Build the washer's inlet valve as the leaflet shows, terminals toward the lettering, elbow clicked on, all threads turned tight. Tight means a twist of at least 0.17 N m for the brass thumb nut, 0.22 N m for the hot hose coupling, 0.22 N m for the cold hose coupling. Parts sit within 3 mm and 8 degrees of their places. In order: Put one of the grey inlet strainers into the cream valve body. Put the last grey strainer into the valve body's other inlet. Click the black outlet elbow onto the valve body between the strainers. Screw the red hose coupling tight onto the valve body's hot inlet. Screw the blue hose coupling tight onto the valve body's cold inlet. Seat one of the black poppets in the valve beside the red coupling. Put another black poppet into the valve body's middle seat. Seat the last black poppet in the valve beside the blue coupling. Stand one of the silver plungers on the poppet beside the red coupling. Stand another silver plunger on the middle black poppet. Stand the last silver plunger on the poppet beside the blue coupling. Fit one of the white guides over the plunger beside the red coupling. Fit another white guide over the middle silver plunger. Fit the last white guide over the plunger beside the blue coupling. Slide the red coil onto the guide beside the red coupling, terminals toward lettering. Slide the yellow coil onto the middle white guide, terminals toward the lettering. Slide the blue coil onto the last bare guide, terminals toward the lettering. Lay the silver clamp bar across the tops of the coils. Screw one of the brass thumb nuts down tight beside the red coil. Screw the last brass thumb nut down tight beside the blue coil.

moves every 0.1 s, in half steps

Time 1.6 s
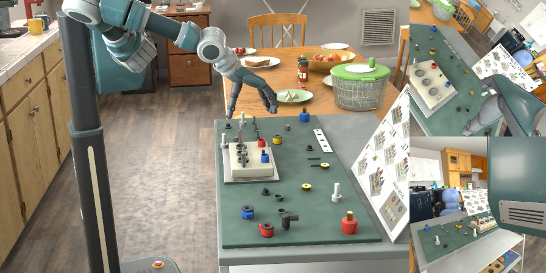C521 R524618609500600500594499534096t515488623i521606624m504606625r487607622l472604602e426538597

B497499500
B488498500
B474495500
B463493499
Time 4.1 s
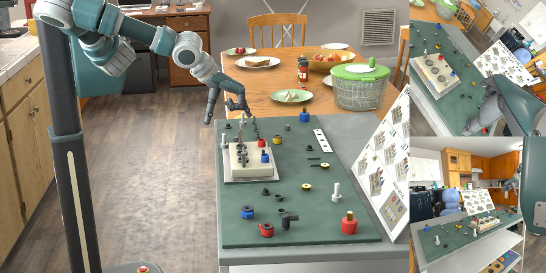C521 R509618600500600500594499534072t515488623i515605624m506543576r490540570l478538561e412538589

R505500509501498497500l501501499
R516500520506496494500r500500498
R527500533510496488500r500500498
R540500545515494482500e519530476
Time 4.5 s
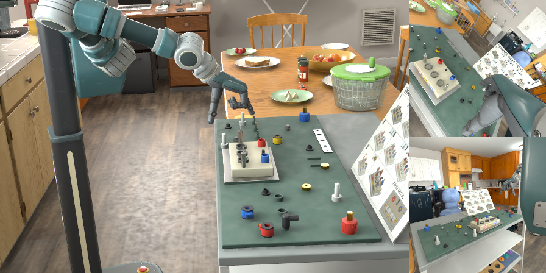C521 R512618604505600504593494536072t515488623i515606624m506543574r490540568l479539560e413540587

R550498561519492476500e526538471
R558494573524492472500e533548467
R566488582527494469500e538560463
R571480589528494466500e546568462
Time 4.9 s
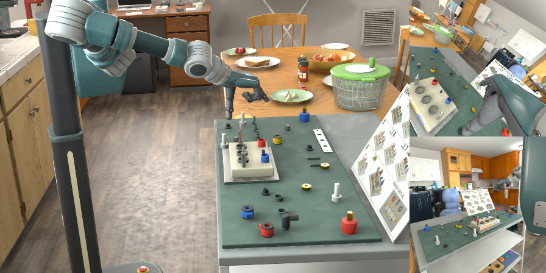C521 R525617618523595521588471538072t515488623i515606624m506543574r490540567l479539560e419549581

R571472596532498465500e551572465
R570466600534502464500
R568460601533504467500
R565458602534508471500e575588479
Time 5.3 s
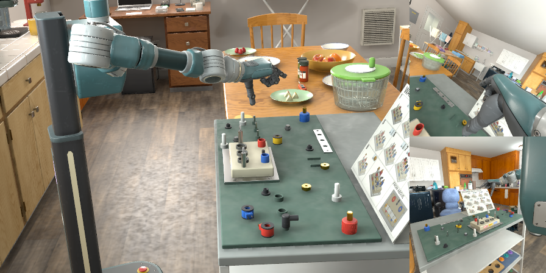C521 R541609639544580541577443528072t515488623i515606624m506543574r490540567l479539560e432563574

R561458603532510476500e588588491
R553462604528512483500e594586500
R542466604524514491500e595580510
R530472606520514497500
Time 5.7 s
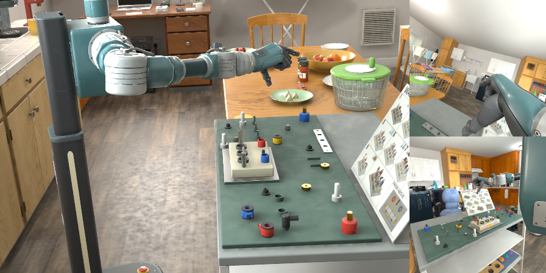C521 R553601660557564552571430508072t515488623i515606624m506543574r490540567l479539560e451580574

R519484606515514505500
R505504600508514516500
R489524593499512528500e592538548
R473540584490510536500
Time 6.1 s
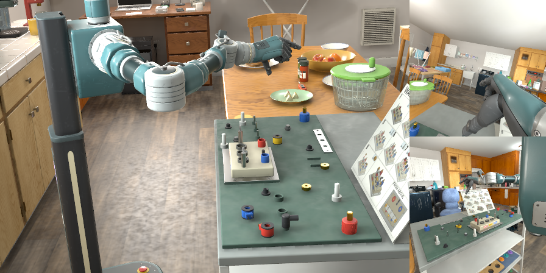C521 R555602681554567551579439497072t515488623i515606624m506543574r490540567l479539560e472592583

R455548576480504539500
R440556569473498542500
R428554560467492539500
R421548552464488536500
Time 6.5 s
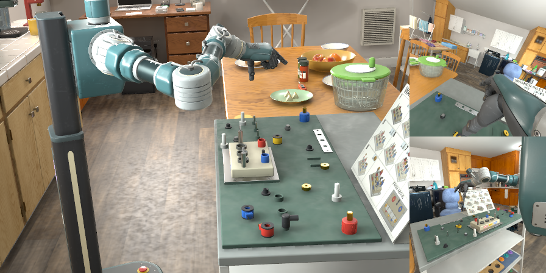C521 R543614695532587537593464506072t515488623i515606624m506543574r490540567l479539560e488595595

R419542542463484533500
R422534531463482528500e541506549
R427526520466482523500
R436518512471482519500
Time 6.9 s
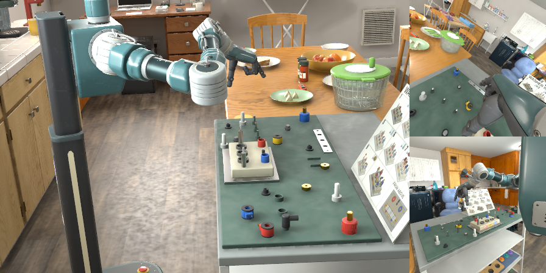C521 R526622701509598515596487524072t515488623i515606624m506543574r490540567l479539560e497596606

R450512508476484515500
R462508505481488511500
R474506503486492507500
R484502502
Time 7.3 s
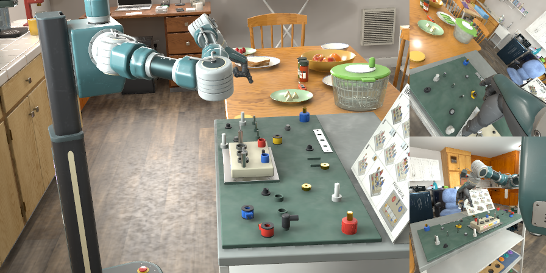C521 R518624701500600501594499534072t515488623i515606624m506543574r490540567l479539560e501594611

hold
hold
hold
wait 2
R497498503
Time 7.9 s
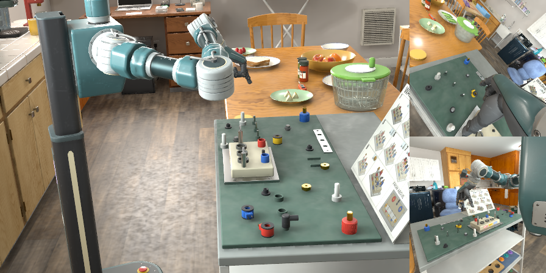C521 R517624701500600501594500534072t515488623i515606624m506543574r490540567l479539560e501594612

R495498504
hold
hold
hold
R498510501t500505501i500496501
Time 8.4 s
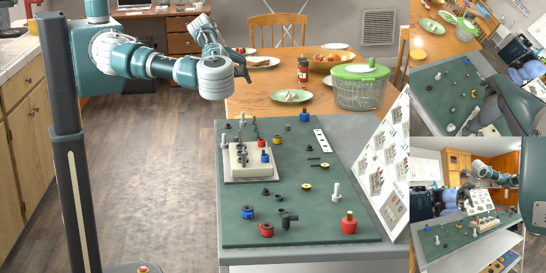C521 R517624702500600501594500534072t515488623i515606624m506543574r490540567l479539560e501594612

R498524501t500510502i500490502
R496548501t500512501i500489501
R496566501t500513500i500487500
R498580501t500510500i500489500
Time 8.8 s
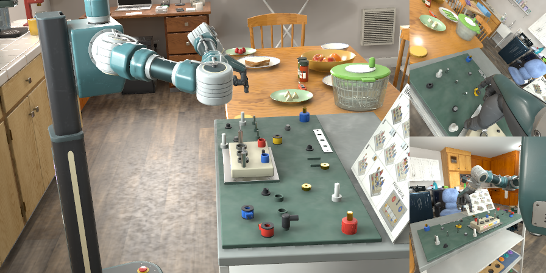C521 R517633702500600501594500534052t515501625i516592625m506543574r490540567l479539560e500599611

R498582501t500511500i500488500
R498586501499500498500t500513500i500487500
R496586501t500511500i500488500
R496582501t500510500i500489500
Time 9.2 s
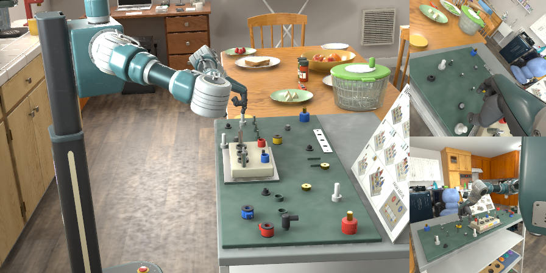C521 R517651702500600500594500534030t515515625i516576625m506543574r490540567l479539560e497607610

R498574501t500509500i500495500
R498556501t500499500i500499500r500501499
R498534501t501508498i501489498m500500499r500501498l500500499
R498514501t500501500i499498500m501500500r500500499l500500499
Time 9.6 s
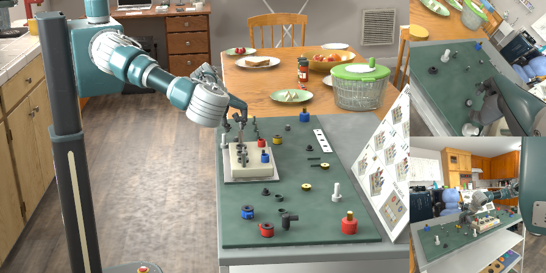C521 R517664702500600500594500534021t515521624i516570625m506543574r490540566l479539560e495613609

R496504501t500508499i500494499m500500499r500500499
Rt501516496i502487496m500500497r500500497l500500498
Rt499500500i500502500m500500501r500500501l500500501
Rr500500501
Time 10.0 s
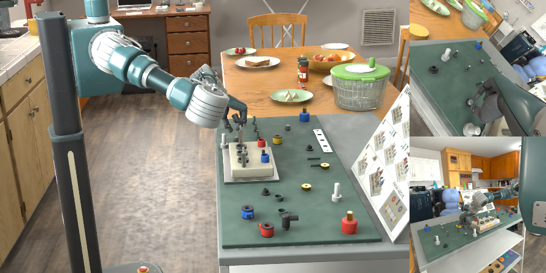C521 R517664702500600500594500534003t516534622i517559623m506543572r490540564l478539558e495613609

Rt499491502
Ri499504501
hold
R498500501e503492501
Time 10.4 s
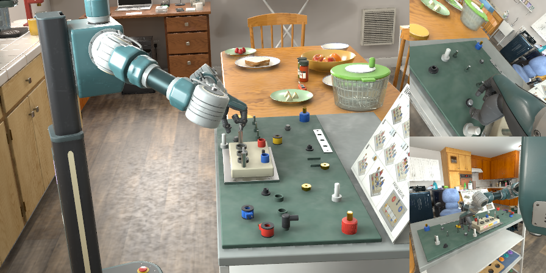C521 R517664702500600500594500534017t515525624i515570625m507543575r490540566l478539560e495613609

R503508503
R505516502
R503520503
R499520503
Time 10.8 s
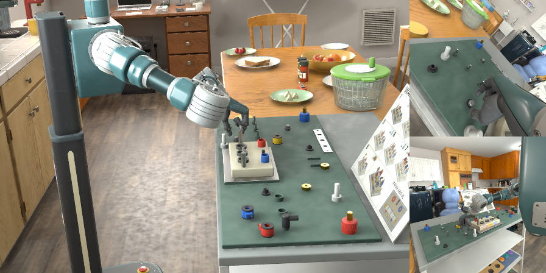C521 R518668702500600500594500534017t515525624i515570626m507543575r490540566l478539560e495613610

R496520501
R498518501
R498514501
R498510501
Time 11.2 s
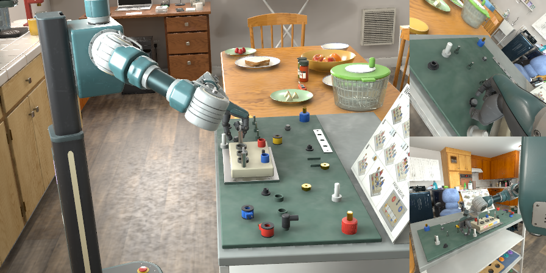C521 R518671702500600500594500534017t515525624i515570626m507543575r490540566l478539560e494615610

hold
hold
hold
Rt500504500i500495500
hold
